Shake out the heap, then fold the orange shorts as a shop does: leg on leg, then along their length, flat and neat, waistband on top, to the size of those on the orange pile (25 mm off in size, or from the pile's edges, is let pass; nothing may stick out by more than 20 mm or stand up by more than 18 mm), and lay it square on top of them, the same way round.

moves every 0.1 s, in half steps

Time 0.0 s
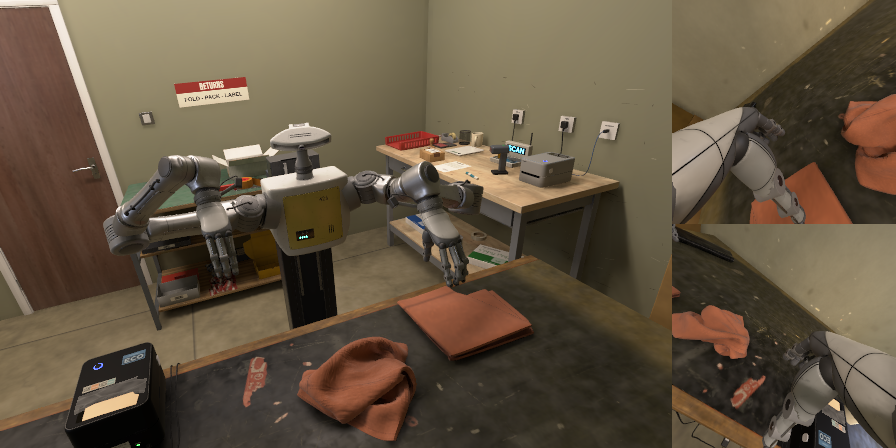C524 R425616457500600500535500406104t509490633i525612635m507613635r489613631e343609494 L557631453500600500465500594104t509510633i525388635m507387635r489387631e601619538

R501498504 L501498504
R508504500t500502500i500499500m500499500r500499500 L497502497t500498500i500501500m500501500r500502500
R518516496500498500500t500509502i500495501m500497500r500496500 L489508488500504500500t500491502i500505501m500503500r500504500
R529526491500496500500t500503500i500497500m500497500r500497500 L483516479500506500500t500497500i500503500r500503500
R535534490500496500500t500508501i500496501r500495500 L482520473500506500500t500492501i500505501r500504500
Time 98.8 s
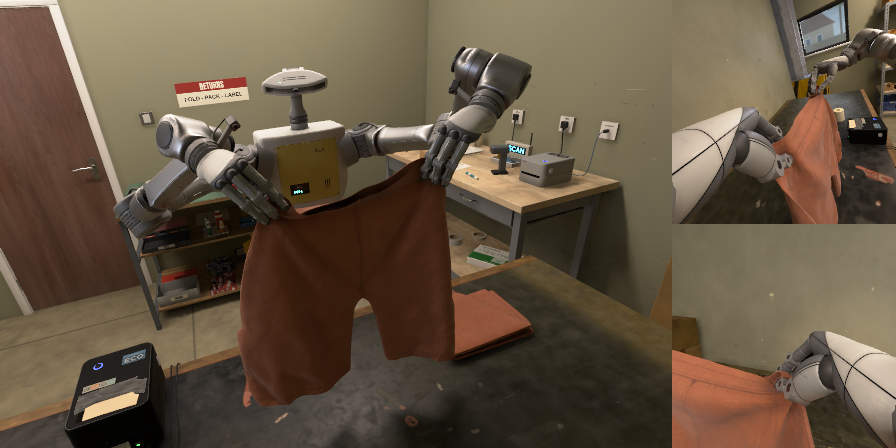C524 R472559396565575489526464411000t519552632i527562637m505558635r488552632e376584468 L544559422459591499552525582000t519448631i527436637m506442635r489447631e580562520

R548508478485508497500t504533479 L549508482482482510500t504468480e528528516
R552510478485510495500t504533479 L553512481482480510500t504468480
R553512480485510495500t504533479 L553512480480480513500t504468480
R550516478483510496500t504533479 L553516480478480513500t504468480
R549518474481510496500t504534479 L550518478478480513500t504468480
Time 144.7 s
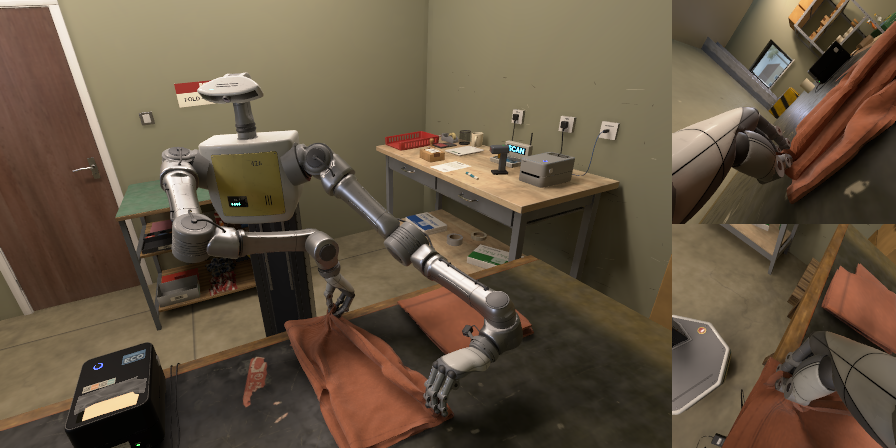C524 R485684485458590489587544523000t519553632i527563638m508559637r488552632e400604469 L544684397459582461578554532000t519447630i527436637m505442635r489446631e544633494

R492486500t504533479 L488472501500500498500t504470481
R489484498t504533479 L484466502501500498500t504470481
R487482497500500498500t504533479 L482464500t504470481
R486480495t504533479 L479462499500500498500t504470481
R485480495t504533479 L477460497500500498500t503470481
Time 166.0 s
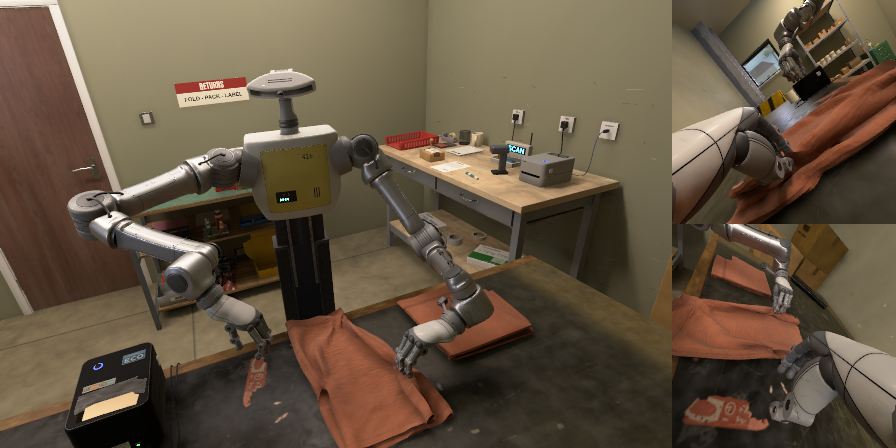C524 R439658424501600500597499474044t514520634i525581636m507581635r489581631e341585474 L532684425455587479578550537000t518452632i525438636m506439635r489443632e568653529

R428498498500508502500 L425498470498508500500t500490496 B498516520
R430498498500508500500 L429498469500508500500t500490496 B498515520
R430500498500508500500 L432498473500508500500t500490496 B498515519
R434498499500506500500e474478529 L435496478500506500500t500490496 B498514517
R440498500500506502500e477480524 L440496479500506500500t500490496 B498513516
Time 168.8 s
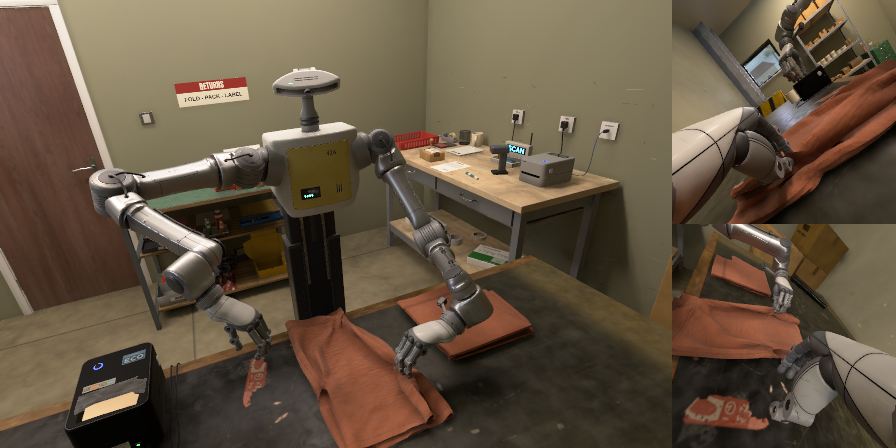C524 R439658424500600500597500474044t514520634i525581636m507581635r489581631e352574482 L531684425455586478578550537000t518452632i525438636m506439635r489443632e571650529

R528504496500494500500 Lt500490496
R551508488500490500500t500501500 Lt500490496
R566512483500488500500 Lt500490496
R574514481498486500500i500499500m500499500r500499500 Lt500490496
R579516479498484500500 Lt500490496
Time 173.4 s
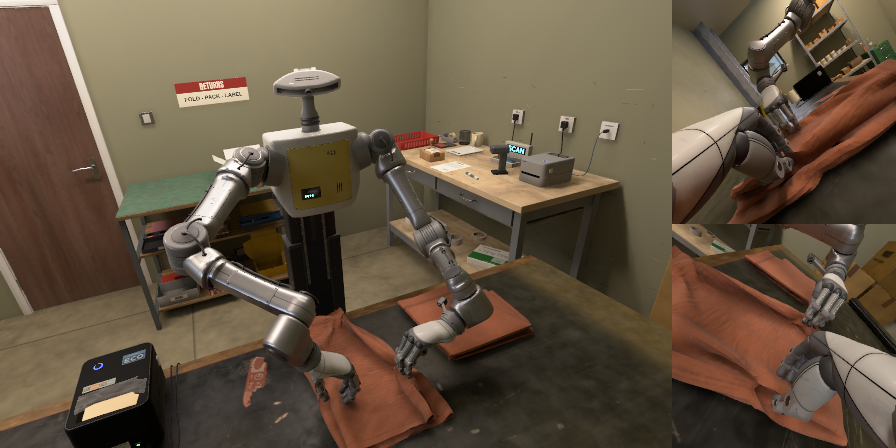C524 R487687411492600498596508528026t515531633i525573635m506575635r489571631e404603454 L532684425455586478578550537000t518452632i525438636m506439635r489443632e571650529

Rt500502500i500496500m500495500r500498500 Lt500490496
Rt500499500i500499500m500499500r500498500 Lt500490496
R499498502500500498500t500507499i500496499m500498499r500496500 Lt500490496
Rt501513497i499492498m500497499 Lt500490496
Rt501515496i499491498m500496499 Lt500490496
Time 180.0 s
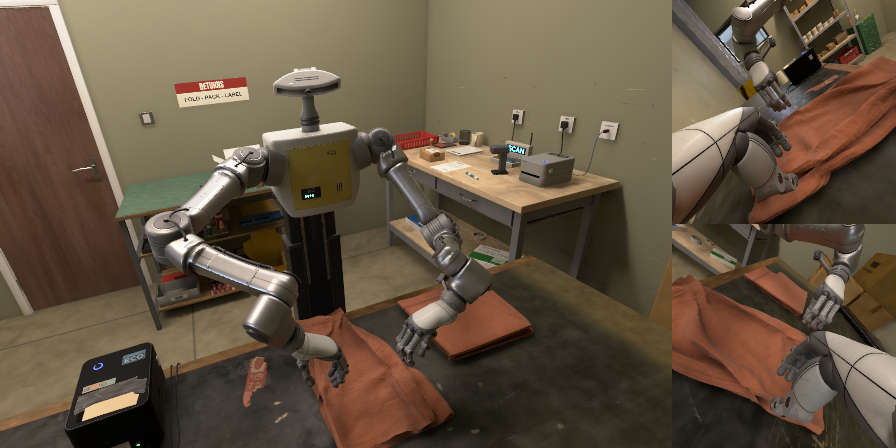C524 R480672410495600498596505528033t515526634i525575635m507576635r489576631e395596454 L537673425477597488587526542035t514475634i525423635m506423635r489423632e578643525

R494474518501504498500t500499500i500501500 L509478496497496488500
R491476523501504498500t500499500m500501500 L508478492495496489500t500501500
R488476529501504498500t500499500i500501500m500501500r500501500 L511478487496496491500r500499500
R486476536501506498500t500499500 L512478483497494488500
R483476541501506498500t500499500i500501500m500501500r500501500 L514480480497494488500t500501500i500499500m500499500
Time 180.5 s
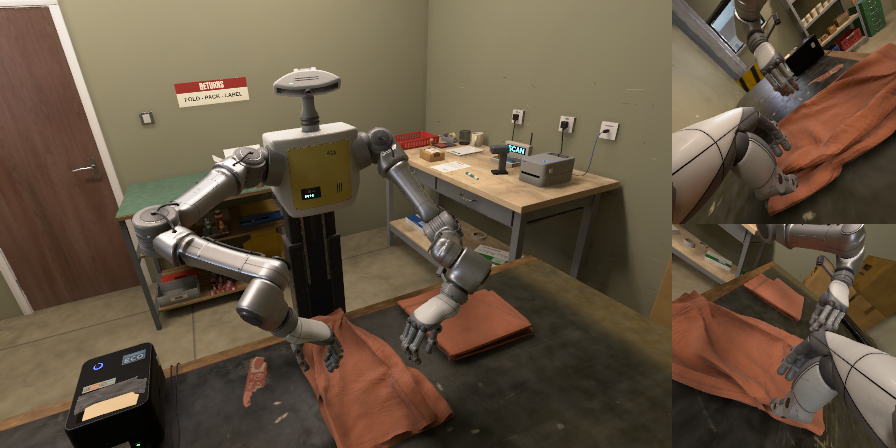C524 R478666416497600499597503524036t514525634i525577635m507577635r489577632e387592457 L540668422486598485587519545037t514476634i525423635m506423635r489422632e579640523

R482476547500504498500t500499500 L513478478495496489500
R479478552500504498500t500499500i500501500m500501500r500501500 L515480476495496489500
R478478554501506498500t500499500e459478520 L516480472495496489500
R476480557t500499500i500501500m500501500r500501500e458476522 L515480468495494489500t500501500r500499500
R477480559501504498500t500499500e462476521 L515480466495494489500
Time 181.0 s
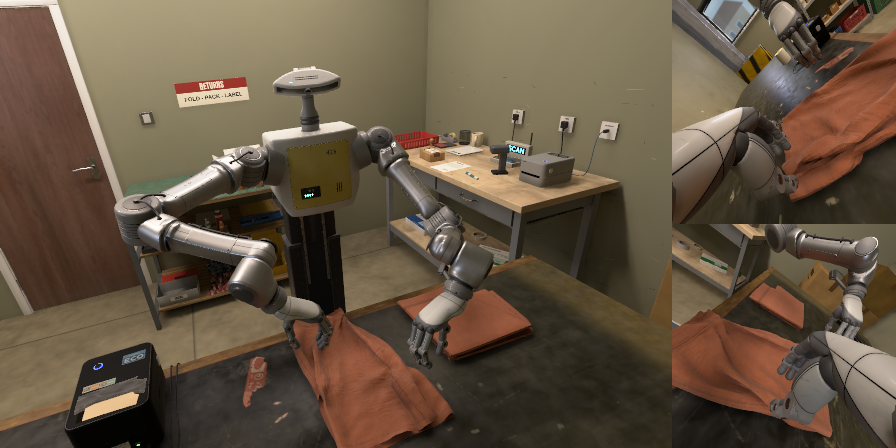C524 R473661428499600499598501520038t514524634i525578635m507578635r489579632e376586462 L544663414497598482587512548039t514477634i525422635m506422635r489421632e578633518

R479486552501504498500 L514486472498496490500
R488490529
R498494511
L503498503
hold
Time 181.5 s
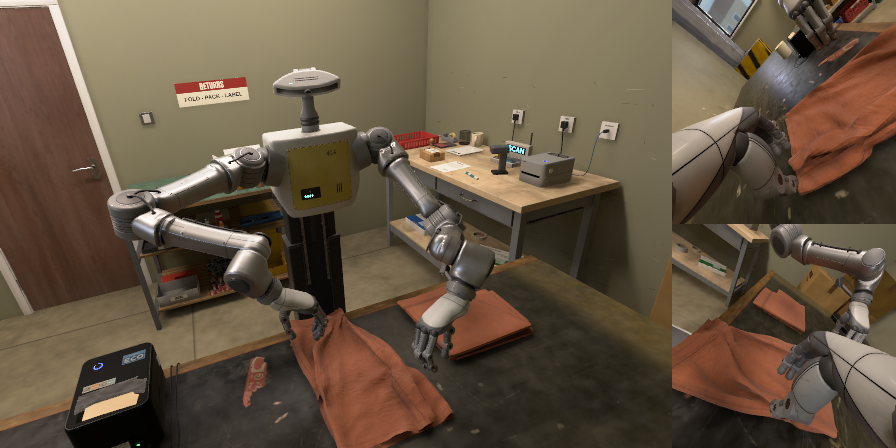C524 R470659435500600500598500518039t514523634i525578635m507579635r489579632e371583465 L546662410501598481587508549039t514477634i525422635m506422635r489421632e577631515

hold
R521502510500498500500 L491502498
R541508515500494500500 L484506493500500498500r500501500
R558512519500492500500 L479510488
R564514520500492500500m500499500 L478512487501500498500t500499500
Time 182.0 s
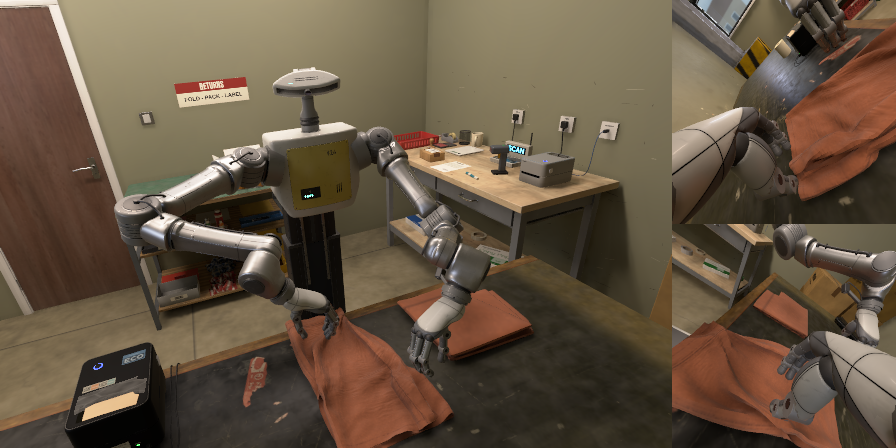C524 R478661437500600500598500522039t514523634i525578635m507579635r489579632e376586462 L542664408502598481587507549039t514477634i525422635m506422635r489421632e575630513

R569516523500492500500 L474514486
R571516524498490500500m499500500r500499500 L472514484501502498500
R574518526498488500500t500501500i500499500m500499500 L470516484501502496500i500501500m500501500
R572522526500488498500e570524473 L472518486501500496500r500501500
R569524523500488498500t500504500i500498500e567526478 L474520487501500496500
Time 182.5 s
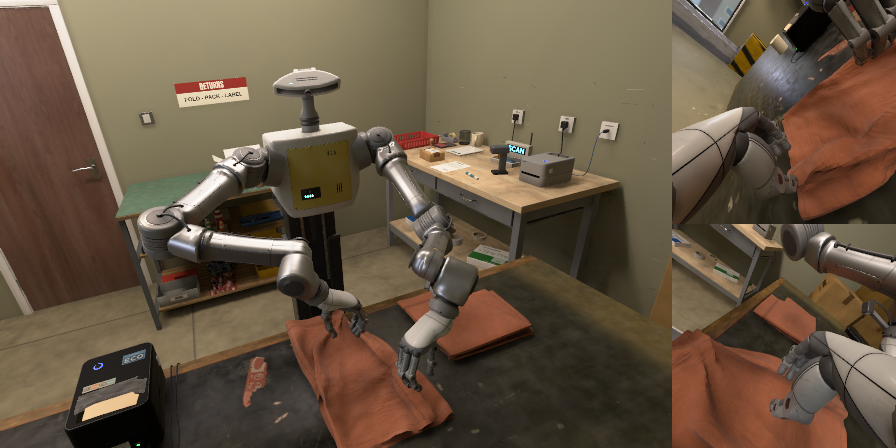C524 R496667443500600501595500531037t514524634i525577635m507577635r489578632e391592456 L535669403505598483587504549037t514476634i525423635m506423635r489422632e568628508

R562524520500488500500t500501500i500499500r500499500 L479522488501500496500t500499500
R554526518500488500500 L479522490501502496500
R543528519498488499500 L484524493501502496500
R530528516498490499500 L487524497
R521528512500494500500 L492524502
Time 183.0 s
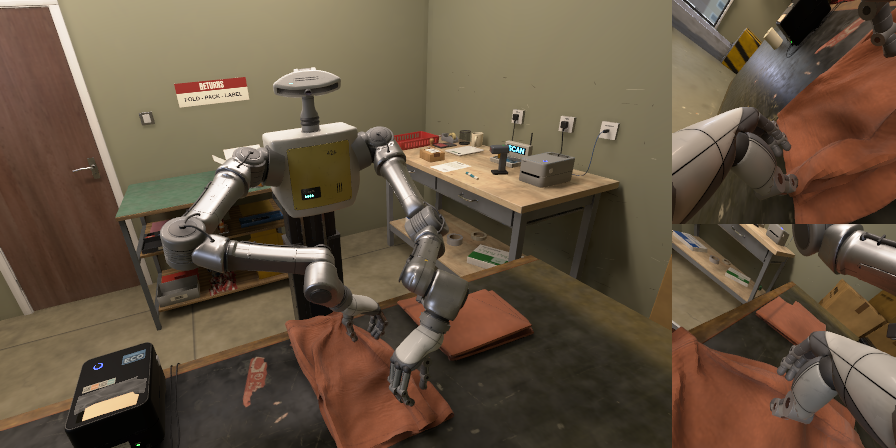C524 R507674446500600500592500540036t514525634i525577635m507577635r489577632e403599453 L531675401508598484588500548037t514475634i525423635m506423635r489422632e561626505

R516528509500496500500 L495524503500500500500
R514528507 L497526503
R510528506 L499524502
R508528506 L499524502
R506526507 L499522504
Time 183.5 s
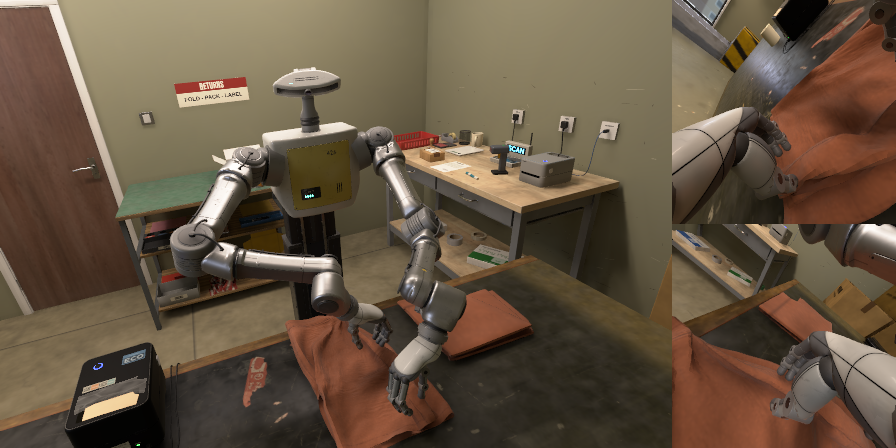C524 R511682448500600500591500542036t514525634i525577635m507577635r489577632e407604453 L530682400508598485588500548037t514475634i525423635m506423635r489422632e558627504

R505522505 L497518505
R503520503 L499516504
R503516503 L499514504
R500508502
L501500504
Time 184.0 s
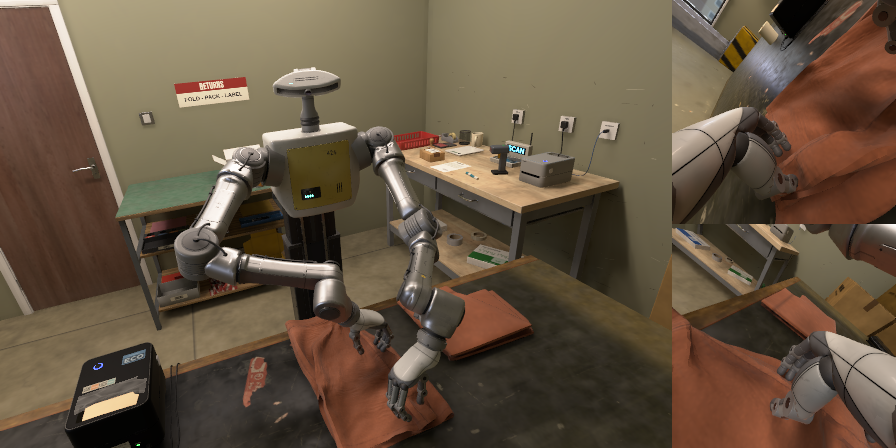C524 R511686448500600500591500542036t514525634i525577635m507577635r489577632e409608454 L530686400508598485588500548036t514475634i525423635m506423635r489422632e556628504

R500498502
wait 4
L501496506
hold
hold
hold
Rr500497500 Lt500498500i500503500m500503500r500502500
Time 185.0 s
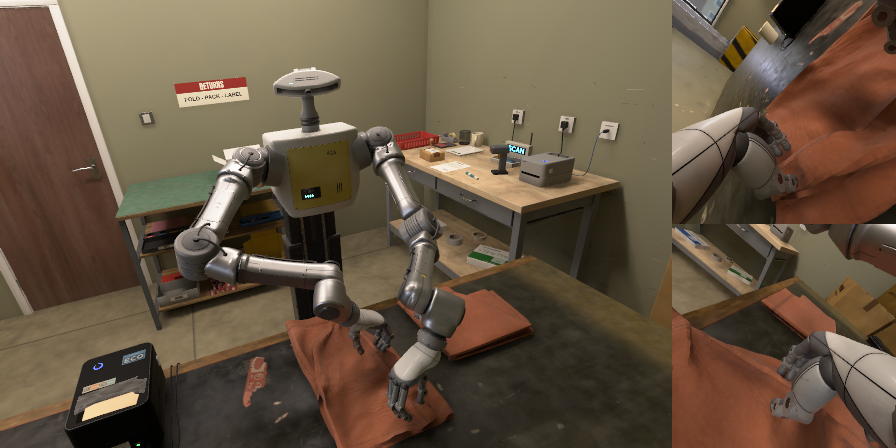C524 R511686448500600500591500542036t514525634i525577635m507577635r489577632e409608454 L530686400508598484588500548036t514475634i525423635m506423635r489423632e556628504

Rt500505499i500497499m500499499r500494500 Lt500495499i499502500m500502500r500506500
Rt500501500i500499500m500499500r500499500 Lt500499500i500501500r500502500
Rt500503500i500499500r500499500 Li500501500
Rt500508499i500496500m500498500r500498500 Lt500501500
Rt500499500i500500501m500499500r500501500
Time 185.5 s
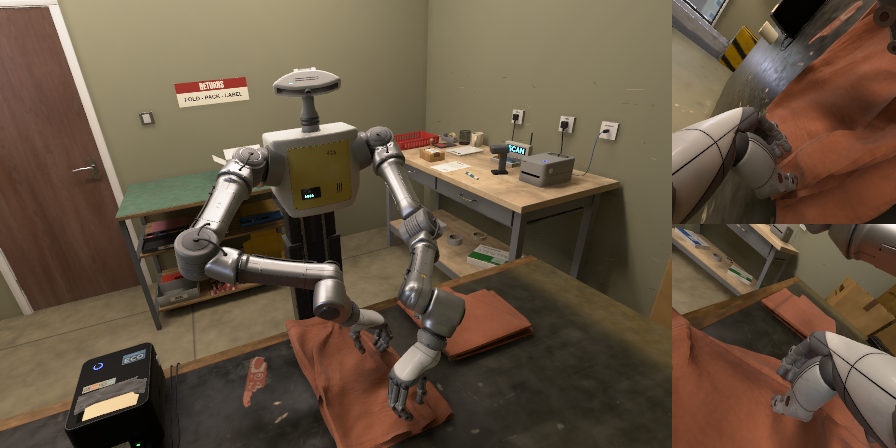C524 R511686448500600500591500542029t515529634i525574635m507576635r489573632e409608454 L530686400508598484588500548032t515474634i525425635m506425635r489425632e556628504

Rt500498500i500501500r500499500 Lt500498500i500502500m500503500r500502500
Rt500502500i500498500m500499500r500497500 Lt500496500m500502500r500505500
Rt500500501i500498500r500499500 Lt500499500i500501500r500501500
Rt500501500i500499500r500499500 Lt500498500i500501500m500501500r500501500
Rt500505499i500496499m500497500r500497500 Lt500493498i500504499m500503499r500504500
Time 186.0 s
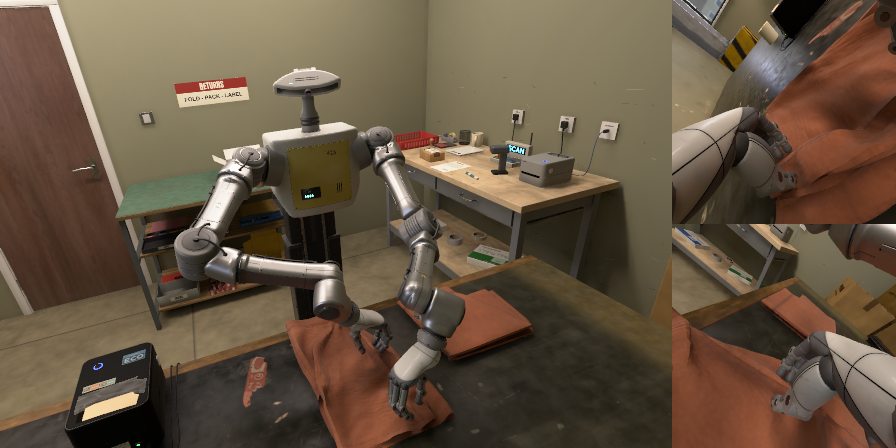C524 R511686448500600500591500542027t515530634i525572635m507574635r489571632e409608454 L530686400508598484588500548027t515471634i525428635m506427635r489428632e556628504

Rt500501500i500498500m500498500r500499500 Lt500498500i500502500m500502500r500501500
Rt500502500i500499500m500501500r500498500 L501498506t500496499i500502499m500502499r500503500
Rt500507498i500496499m500499499r500498500 Lt500492498i499505499m500503499r500503500
Rt500499500i501500500m500500501r500501500 Lt501485496i499508498m500504499
Rt500504499i500497499m500498500r500498500 Lt501488497
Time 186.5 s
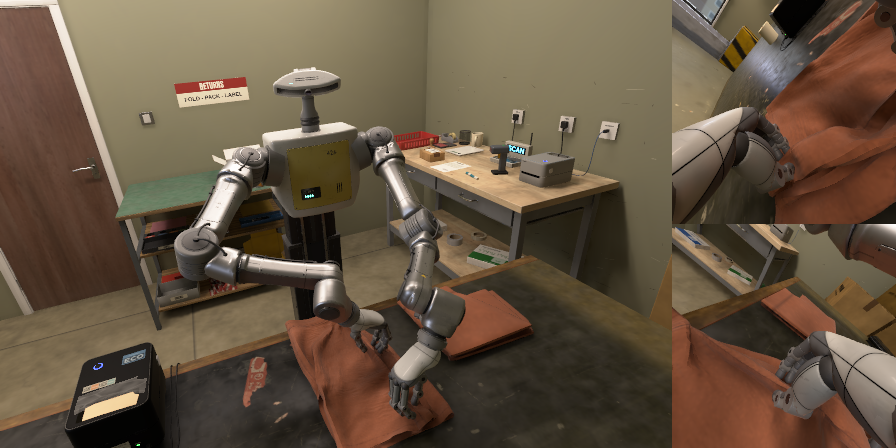C524 R511686448500600500591500542020t516534633i525569635m507572635r489569632e409608454 L530686400508598484588500548007t518457631i524436633m506432634r489433632e557628505

Rt499496502i500501501m500500501r500501500 Lt500492498i500504499m500503499r500502500
Rt500498501i500500501m500497500 Lt499496499i500503499m500503499r500503500
Rt500501500i499500500m500499500r500498500 Lt499500500i500501500m500502500
Rt500499500i500499500m500497500r500500499 Lt498503501i500500501r500503500
Rt500501500i500498500m500497500r500498500 Lt499498499i500503500m500502500
Rt500501500i500499500m500499500r500497500 Lt499496499
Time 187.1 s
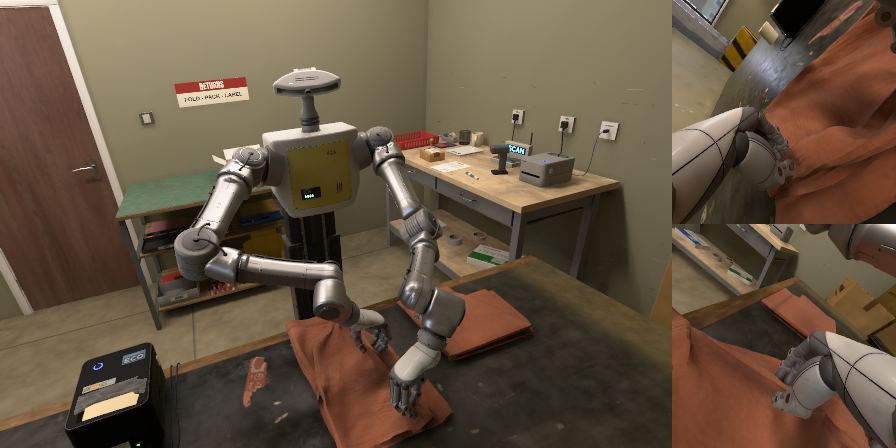C524 R511686448500600500591500542019t516534634i525568635m506569635r489568631e409608454 L530686400508598484588500548003t518455631i524438634m506435634r489437632e557628505

Rt501508498i500496499m500499499r500496500 Lt499497500r500501500
Rt500499500i500499500m500499500r500500499 Lt499500501i500501500m500500501r500501500
Rt500504499i500497499m500498499r500498500 Lt499496499i499504499m500502500r500502500
R501500504t500508497i499495498m500496499r500497500 Lt500494498m500503500
Rt501514496i499492498m500496499e508496498 Lt499496498r500502500
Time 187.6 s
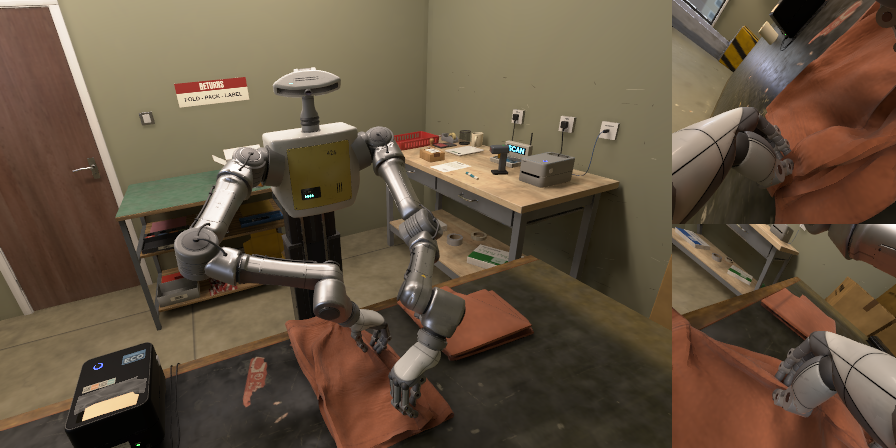C524 R511686448500600500591500542009t517540632i524563634m506566634r489564631e409608454 L530686400508598484588500548000t518454631i524439634m506438634r489439632e557628505

Rt500511496m500497499 L501498504t499498500i500502500m500501500
Rt500507498m500498499r500499500 Lt499501500i500501500
Rt500506498i499495498m500498499r500498500 Lt499503501i500500501m500499500
Rt500506498m500498500 Lt499501501i500501500m500500501r500501500
Rt500507498m500498500 Lt500495499i500504499m500502500
Rt500507498m500498500 Lt500489496i499506497m500503499
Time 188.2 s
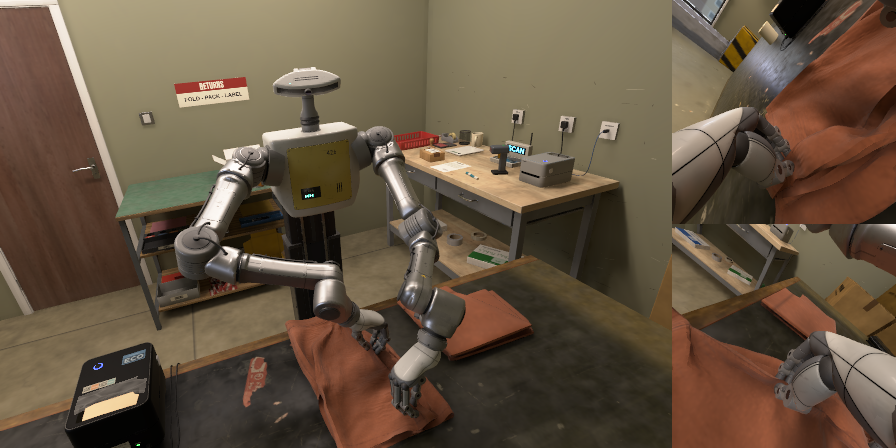C524 R511687448500600500591500542000t518546631i524561634m506562634r489560631e409607454 L530686400508598485588500548000t518456632i524440634m506439635r489441632e556628504

Rt500507498i500494498r500499500 Lt500489496i499507498m500504499r500502499
R500498502t500507498i499493498m500498500 Lt500490496m500503499
Rt500507497m500497499 Lt500490497r500501500
Rt500507497i499492498r500499500 Lt500490496r500501500
Rt500508497 Lt500490496i499507497m500503499
Rt500508497r500499500 Lt500490496i499508497r500501500
Rt500509497i499492497m500497499 Lt500490496
Rt500509497r500499500 Lt500490496
Rt500509497 L501496506t500490496
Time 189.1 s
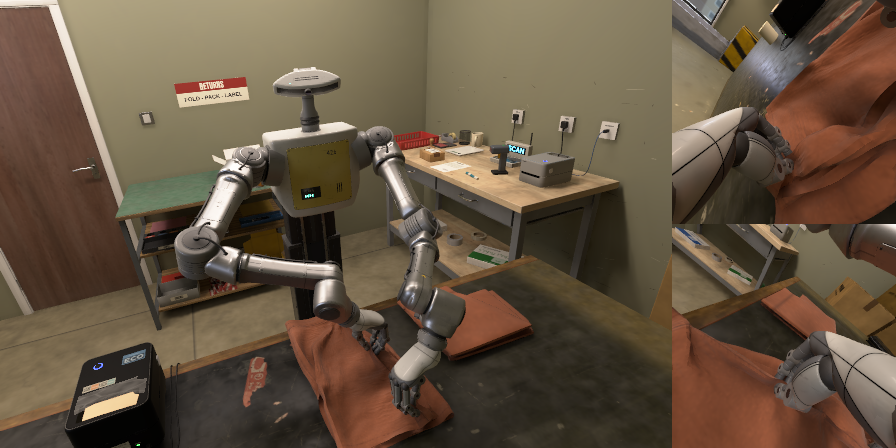C524 R511687448500600500591500542000t518546632i525561635m507561634r489558631e409607454 L530686400508598484588500548000t518454632i525440635m506441634r489444631e556628504

R503492503499500502500t500509497 L504490507499500502500t500490496
R505484505497500505500t500509497r500499500 L506484507497502503500t500490496
R510478506496500507500t500509497 L510478508495504505500t500490496
R512476507496500509500t500509496 L510476508494504508500t500490496
R512476507496500509500t500509496m499497499 L512476509494504510500t500490496
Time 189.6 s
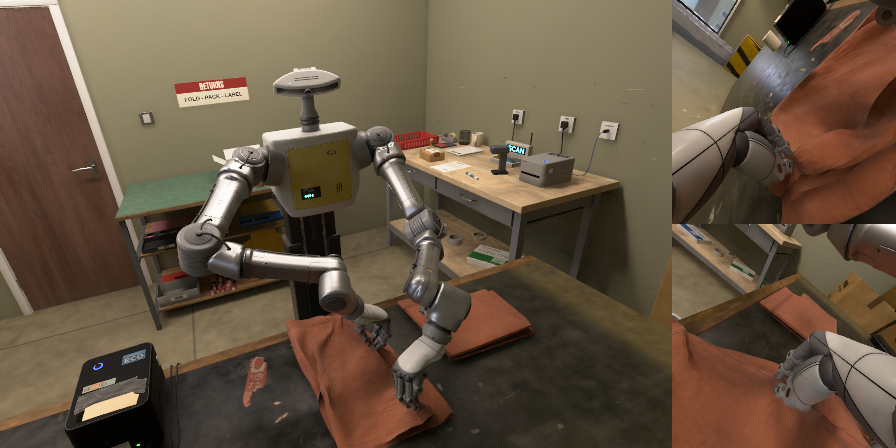C524 R513683448495600497591506542000t518546632i525561635m507561634r489557631e411604452 L532682401504598481589506546000t518454632i525440635m506441634r489444631e560629506

R512476507494500512500t500509496 L513474511492504510500t500490496
R512476507494500512500t500509497 L515474511492504510500t500490496
R514478509494500512500t500509497 L517476510492506510500t500490496
R514482509494502512500t500510497 L517482510491506512500t500490496
R516486509495502514500t500510496 L517484510491506512500t500490496
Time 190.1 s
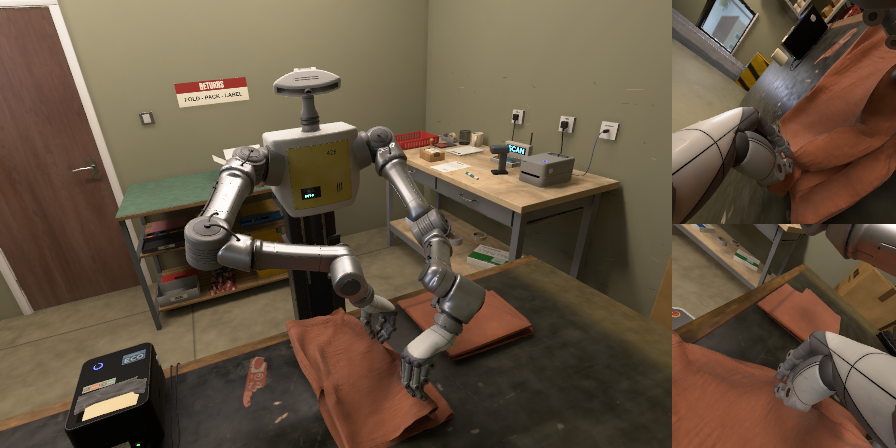C524 R515678449486599493590516541000t518546632i525561635m506561634r489557631e418599450 L535677402494596474590516541000t518454632i525440635m506441634r489444631e566632510

R514488509495502514500t500510496i499491497m500497499 L519488510490506511500t500490496
R514490509494502512500t500510496 L517488510488506511500t500490496
R514492507494502512500t500510496i498491497 L517492510489506513500t500490496
R514494507494502512500t500510496 L517492510488506511500t500490496
R514494507494502510500t500510496m500497499r500499500 L517494510490506511500t500490496
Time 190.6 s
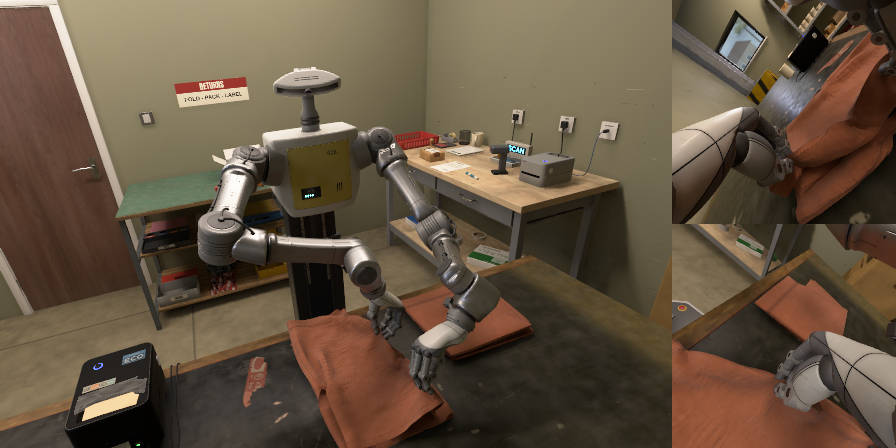C524 R518676450475596489588527538000t518546632i525561635m506560634r489557631e426596450 L539675404483592466589529534000t518454632i525440635m506441634r489444631e571635514

R512496507496502509500t500510496 L514494509492506508500t500490496
R510496506496502507500t500510496 L512496507494504508500t500490496
R507498504496502507500t500510496 L508498506495504505500t500490496
Rt500510496 L503498505497502505500t500490496
R501498504t500510496i499491497 Lt500490496
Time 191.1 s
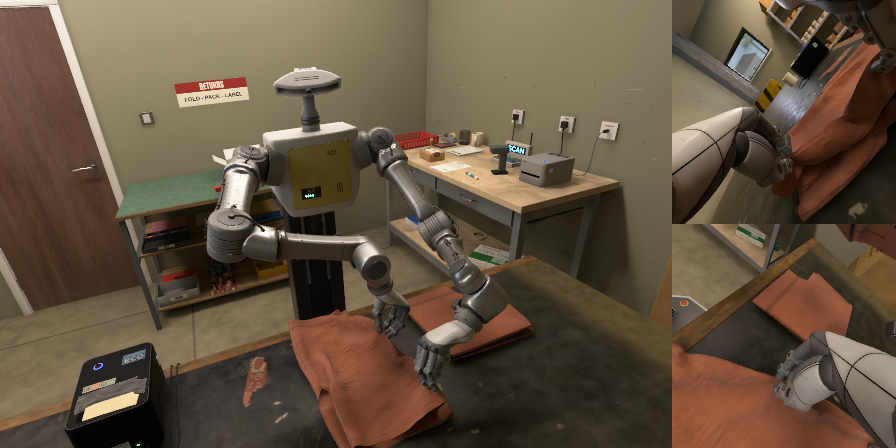C524 R521676451468594487587534536000t518546632i525561635m506560634r489556631e432594450 L542674405476589461589536529000t518454632i525440635m506441634r489444631e572636516

Rt500510496m500497499 Lt500490496
Rt500510496 Lt500490496
Rt500510496 Lt500490496
Rt500511496i498491497 Lt500490496
Rt500511496 Lt500490496
R497500503t500511496 L499498502t500490496
Rt501511496m500497499 Lt500490496
Rt501511496 Lt500490496
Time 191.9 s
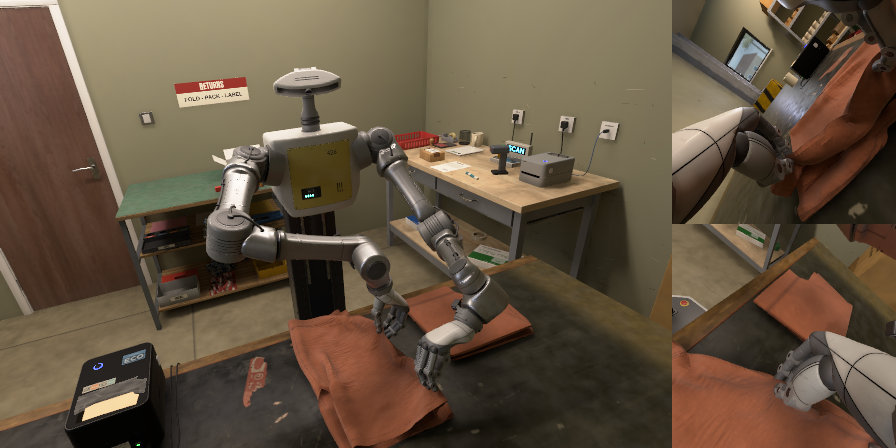C524 R520676451468594487587534536000t518545632i525561635m506559635r489556631e431594450 L542674405476589461588536529000t518454632i525440635m506441634r489444631e572636516

Rt501511496r500499500 Lt500490496
Rt501512496i498490497 Lt500490496
R496490501502500500500t501512496 L495490503t500490496
R489476498501500498500t501512495i499490496m500496498 L488474501498498499500t500490496
R483460496501500496500t501513495i499489496r500499500 L482460500497496497500t500490496
R477452497503500493500t501513495 L475450500497494497500t500490496
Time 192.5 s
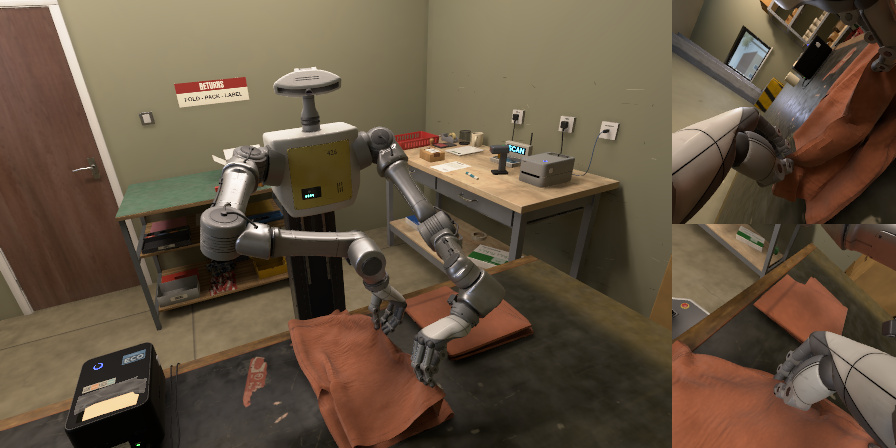C524 R518671450470595488587532536000t518546633i526560636m507559635r489555631e428592449 L539669404478589460588535530000t518454632i525440635m506441634r489444631e573636516

R472448494503500493500t501512495e464470496 L470444497497494497500t500490496
R468446493504500493500t501512495e458468497 L466442496497492497500t500490496
R465442492504500491500t501512495e451466499 L461440493497492497500t500490496
R461442491504500491500t501512495e445472502 L459438491495492497500t500490496e491488486
R454442488504500491500t501512495 L453436490495492495500t500490496
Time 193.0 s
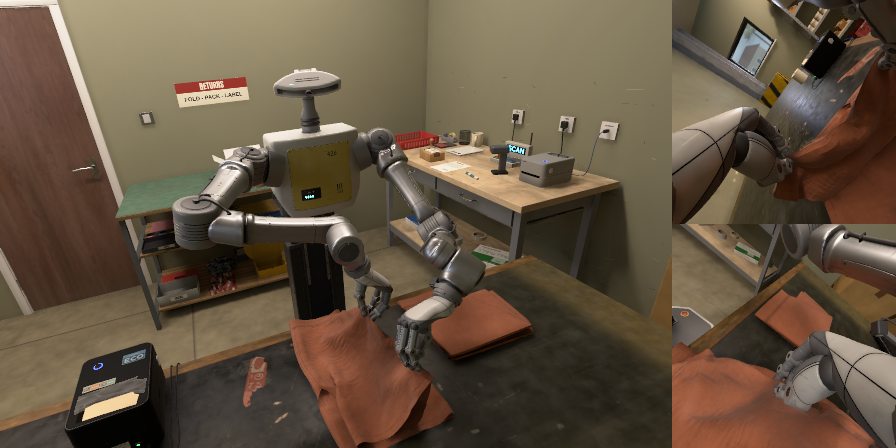C524 R510657448478597490590524537000t518546633i526560636m507559635r489554631e415584449 L530654402484588456587533536000t518454632i525440635m506441634r489444631e572636515

R450444487504500491500t501512495 L448436489496492493500t500490496
R448450487504502491500t501512495 L444442488498490492500t500490496
R445450484506504490500t501512496 L439442485498488492500t500490496
R441452483506504490500t501512496 L437444484500488490500t500490496e480460466
R439452483504504491500t501512496 L432446483500490490500t500490496e491442461
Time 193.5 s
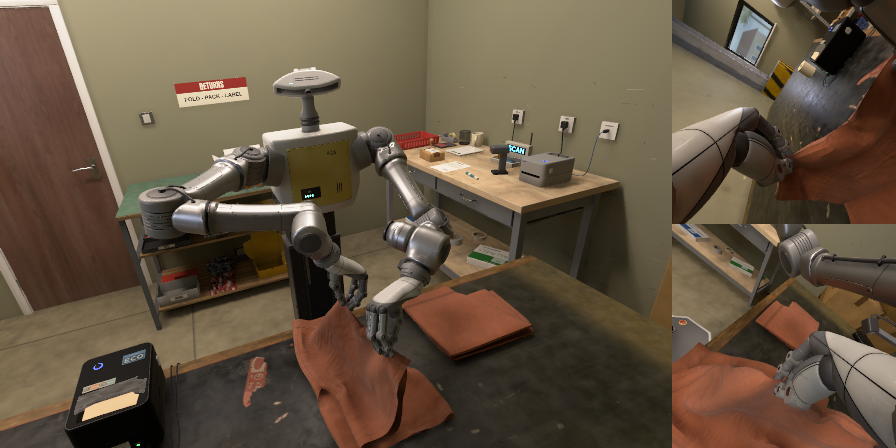C524 R496644444487599495592514536000t518546633i526560636m507559635r489554631e397578453 L515640397495589455586527543000t518454632i525440635m506441634r489444631e566630509

R436456482504504491500t501512495 L434450482500490490500t500490496e487438460
R436460482504504491500t501512495m500495498 L432454483498490492500t500490496e476440460
R438464482504504493500t501512495 L432458483498490492500t500490496e466444461
R440468481504502493500t501512496 L434462482498490492500t500490496
R443472483504502493500t501512496 L439466483500492492500t500490496
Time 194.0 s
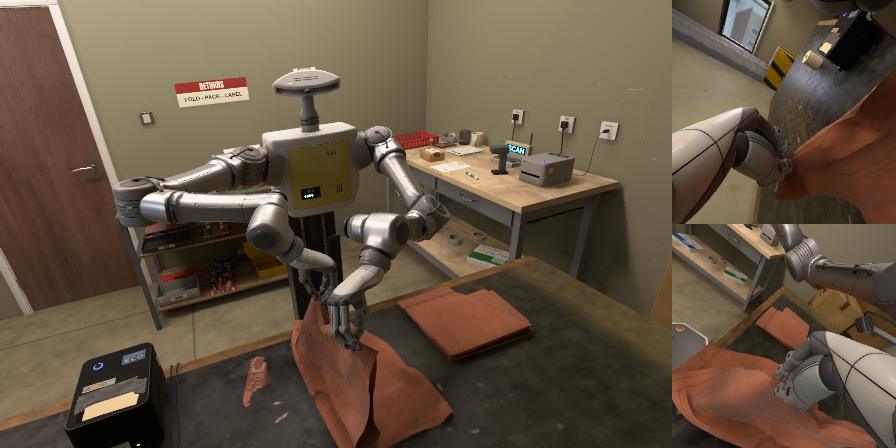C524 R481636439495600498594506534000t518546633i526560636m507559635r489554631e380573460 L500631392505589455584521550000t518454632i525440635m506441634r489444631e560616499

R445476486503502493500t501513495 L441470485500492492500t500490496
R452480487503502495500t501513495r500499500 L445474486499494494500t500490496
R458484489503502495500t501513495m499495498 L452480489499494494500t500490496
R472488492t501513495e484490512 L470486493t500490496
R487494497t501513495e493492506 L485492499t500490496
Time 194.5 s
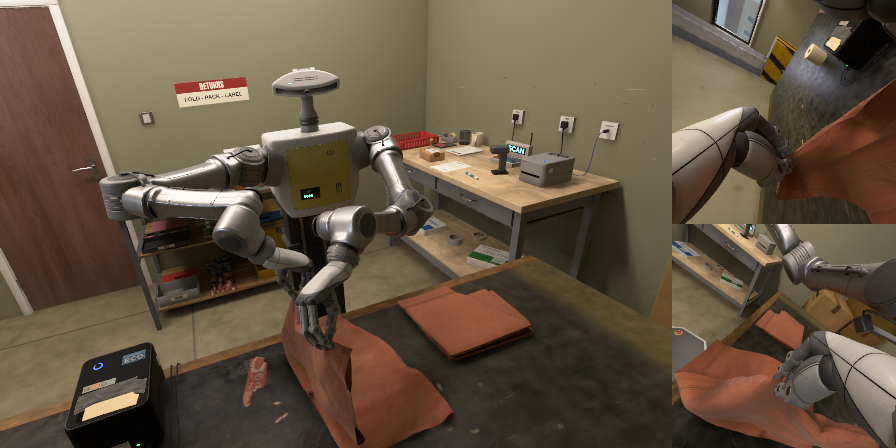C524 R469631435500600500595500532000t518546633i526560636m506559635r489553631e371571466 L487625388513589456582516555000t518454632i525440635m506441634r489444631e547608494

R499496502t501513495 Lt500490496
Rt501513495 Lt500490496
Rt501513495 Lt500490496
Rt501513495 L501496504t500490496
Rt501513495 Lt500490496
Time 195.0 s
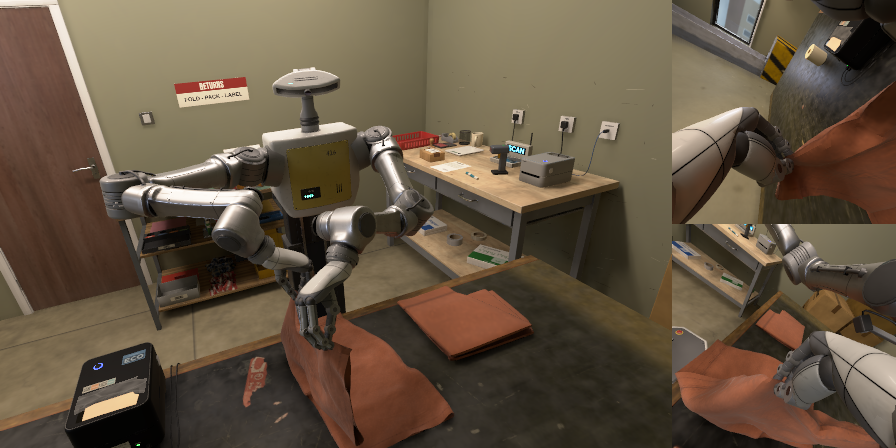C524 R469631435500600500595500532000t518546633i526560636m506559635r489553631e370570466 L487625388513589455582516555000t518454632i525440635m506441634r489444631e547608494

Rt501513495 L503494503t500490496
Rt501513495 Lt500490496
Rt501513495 Lt500490496
Rt501513495 Lt500490496
Rt501513495 Lt500490496
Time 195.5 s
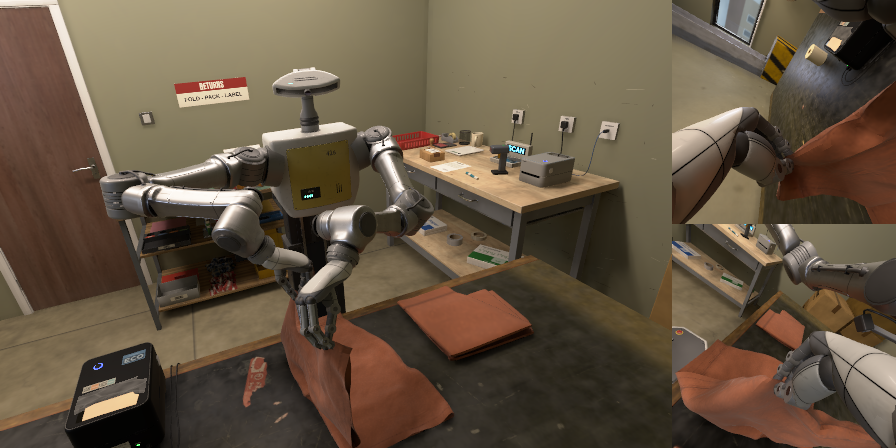C524 R469631435500600500595500532000t518546633i526560636m506559635r489553631e370570466 L487625388513589455582516555000t518454632i525440635m506441634r489444631e547608494

Rt501513495 Lt500490496
Rt501513495 Lt500490496
Rt501513495 Lt500490496
Rt501513495 Lt500490496
Rt501513495 Lt500490496
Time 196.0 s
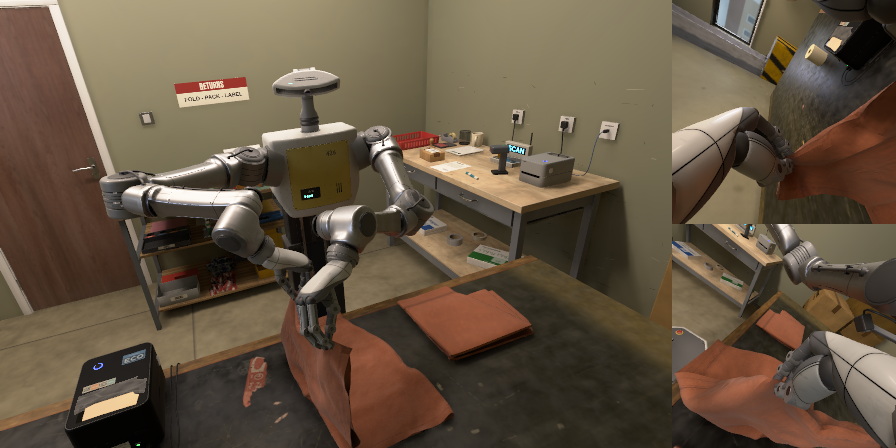C524 R469631435500600500595500532000t518546633i526560636m506559635r489553631e370570466 L487625388513589455582516555000t518454632i525440635m506441634r489444631e547608494

Rt501513495 Lt500490496
Rt501513495 Lt500490496
Rt501513495 Lt500490496
Rt501513495 Lt500490496
Rt501513495 Lt500490496
Rt501513495 Lt500490496
Rt501513495 Lt500490496
Rt501513495 Lt500490496
R499498502500502500500t501513495 L499498504500498500500t500490496
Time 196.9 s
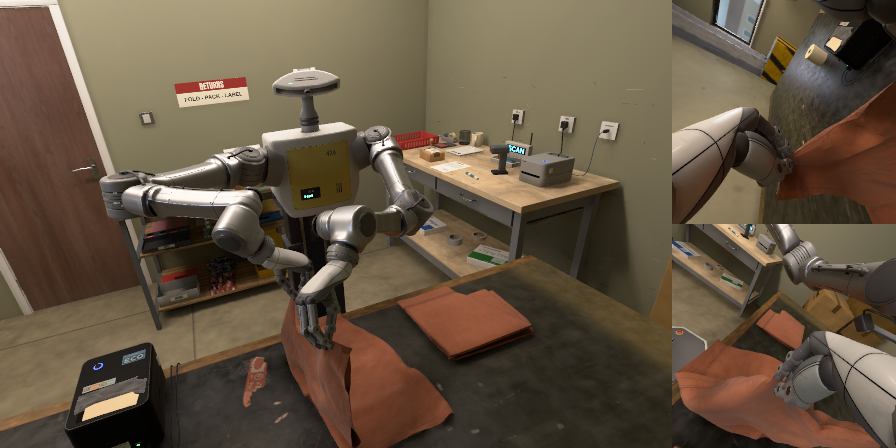C524 R469631435500600500595500532000t518546633i526560636m506559635r489553631e370570466 L487625388513589455582516555000t518454632i525440635m506441634r489444631e547608494

R483498496500504500500t501513495 L488498501499496502500t500490496
R465500490500506500500t501513495 L475500498495496505500t500490496
R447502486500508500500t501513495 L464504496494494510500t500490496
R437508484500510500500t501513495 L458508495494492512500t500490496
R430514479500512500500t501513495 L454510494495490514500t500490496e465506500
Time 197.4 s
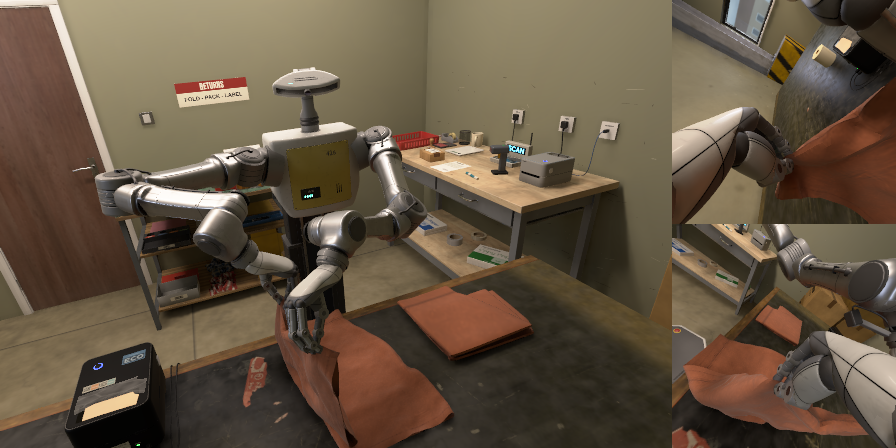C524 R459633432500600500596500527000t518546633i526560636m506559635r489553631e364570471 L480626386510588453578522558000t518454632i525440635m506441634r489444631e542610494

R427518478500514500500t501513495 L449514493493490514500t500490496e471498499
R425522476500516500500t501513495 L447518494491490516500t500490496e473498498
R424528474500516502500t501513495 L445522494491490516500t500490496e471498500
R424538473499516502500t501513495 L446526496491490516500t500490496e469500501
R424548473498516500500t501513495 L448530498492490518500t500490496e466506502
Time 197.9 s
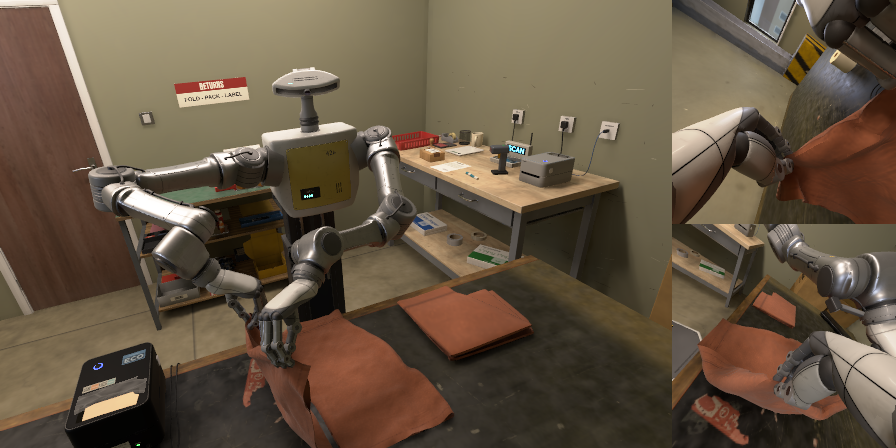C524 R439640425500600500599500513000t518546633i526560636m506559635r489553631e356569479 L466632384503586449569536563000t518454632i525440635m506442634r489444631e535611494

R429562476500514500500t501513495 L451534499492492518500t500490496e463514507
R435570478500514502500t501513495 L453538501491492516500t500490496e457518510
R442576481499512502500t501513495i497489496 L457540502491492516500t500490496e453520511
R448574481498512500500t501513495 L462538503493492514500t500490496e452520513
R458568485498510500500t501513495 L468534505494494512500t500490496e454518513
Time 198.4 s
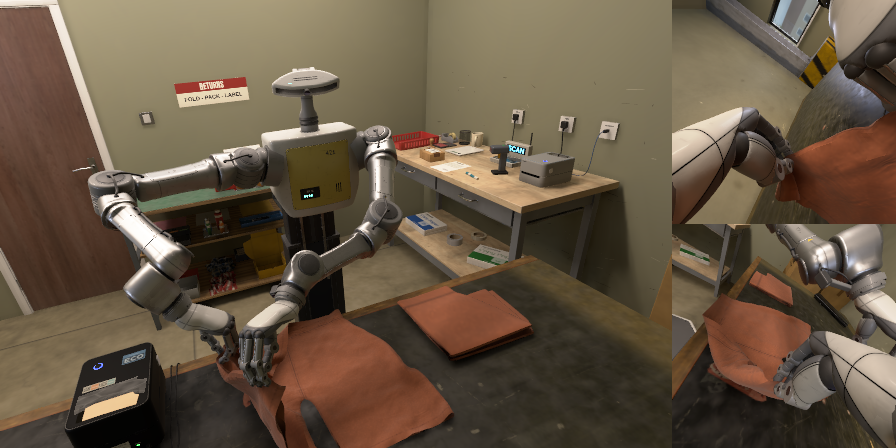C524 R423658418500600500600500502000t518546633i525560636m506559635r489553631e352575482 L453641382495582444558549566000t518454632i525440635m506442634r489444631e526615496

R467558489500508500500t501513495 L477528505496494511500t500490496e460514511
R482532494t501513495 L487516505t500490496
R496510501499502502500t501513495 Lt500490496
Rt501513495 L503496505498500500500t500490496
R503496503t501513495 L505496505t500490496
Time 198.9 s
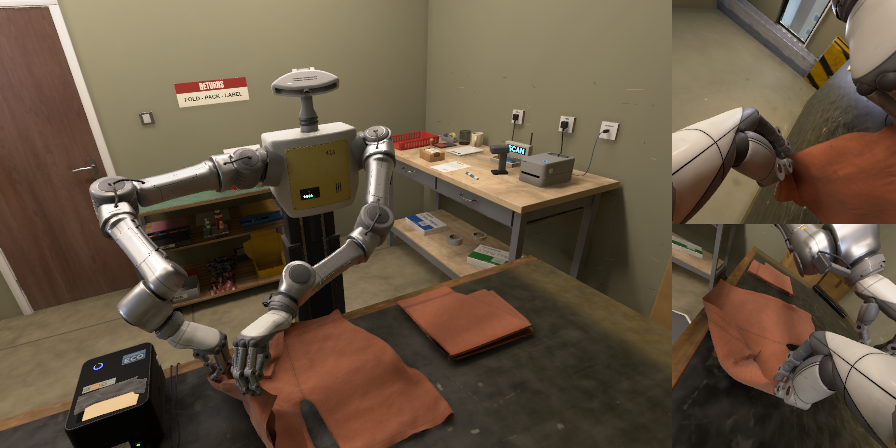C524 R418666416500600500600501498000t518546633i525560636m506559635r489553631e352578482 L450646383492581442553553566000t518454632i525440635m506442634r489444631e522618498

Rt501513495 Lt500490496
Rt501513495 Lt500490496
Rt501513495 Lt500490496
Rt501513495 Lt500490496
Rt501513495 Lt500490496
Rt501513495 Lt500490496
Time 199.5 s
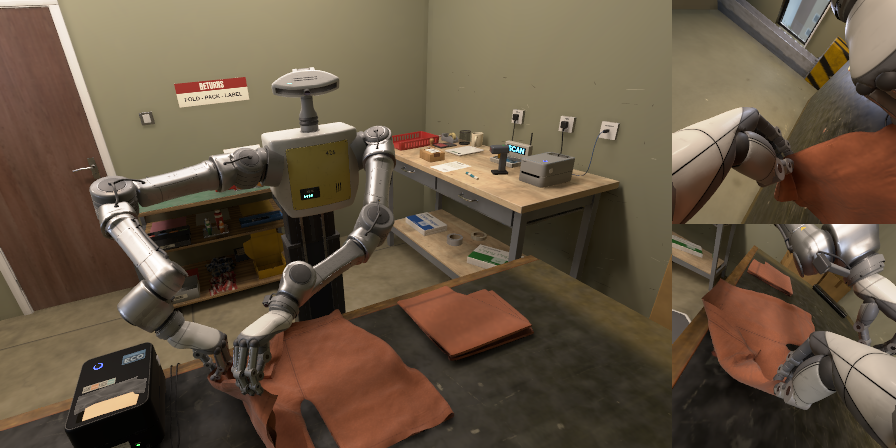C524 R418666416499600500600501498000t518546633i525560636m506559635r489553631e352578482 L450646382492581442553553566000t518454632i525440635m506442634r489444631e522618498

Rt501513495 Lt500490496
Rt501513495 Lt500490496
Rt501513495 Lt500490496
R501500504500502498500t500508497i499492497m500498499r500502500 Lt500490496
R501504504500504498500t499499500i500497499m500501500r500506500 Lt500490496
R501506504500504500500t498491501i500504499m500506500r500509500 Lt500490496
R500504502500504500500t499494501i500501499m500502500r500506500 Lt500490496
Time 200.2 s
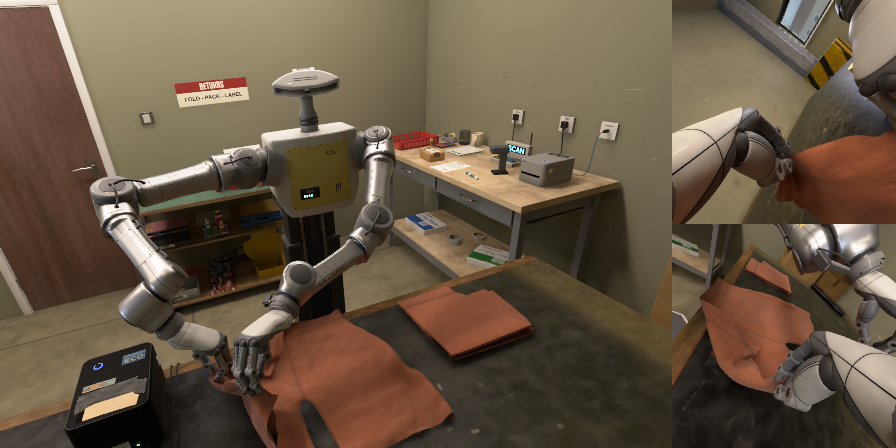C524 R418668416500600500600500496005t517541634i525561635m506562635r489561631e352579482 L450646383492581442553553566000t518454632i525440635m506442634r489444631e522618498

R500502502500504500500t499492501i500505500m500505500r500506500 Lt500490496
R499500502500504500500t499497500i500503500m500502500 Lt500490496
R499500504500504500500t499495500i500505500m500505500r500506500 Lt500490496
Rt500499500i500502500m500502500r500502500 Lt500490496
R500498502500504500500t499496500i500504500m500504500r500504500 Lt500490496
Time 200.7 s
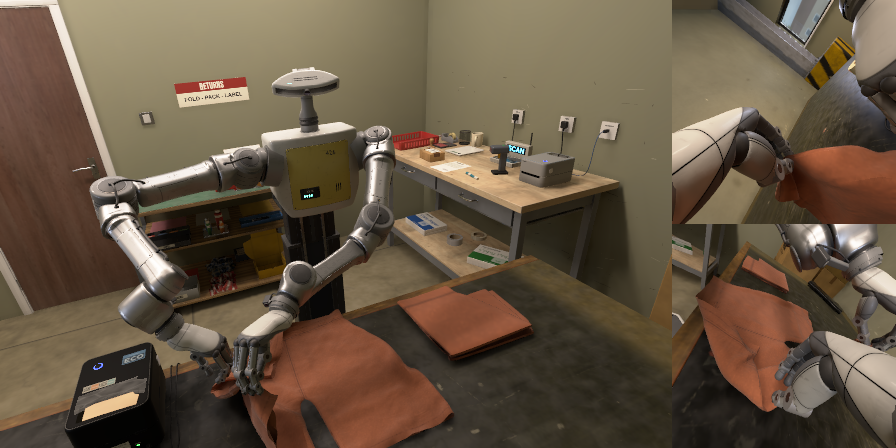C524 R417668416500600500600500492016t516535634i525566635m506567635r489567631e352579482 L450646382492581442553553566000t518454632i525440635m506442634r489444631e522618498

R499498502500506500500t500498500i500502500m500502500 Lt500490496
R499494504498514500500t499495500i500505500m500505500r500505500 Lt500490496
R497490507498520500500t500498500i500502500m500502500r500502500 Lt500490496
R494484512500526500500t499495500i500504500m500504500r500504500 Lt500490496
R491480516500528500500t500498500i500502500m500502500r500502500 Lt500490496
